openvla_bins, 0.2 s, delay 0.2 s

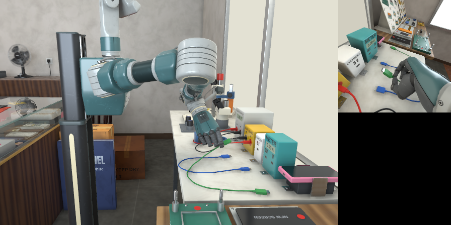R 180 122 843, 42 88 21, 3 22 -97, 0, tips 16 40 106, 19 53 107, 7 44 67, -10 42 59, -21 40 54. Base. Camera 358, 1 -97 -22

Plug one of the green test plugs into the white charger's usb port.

128 128 128 128 128 128 0 128 129 127 128 127 128 128 128 127 128 129 127 128 128 128 128 128 128
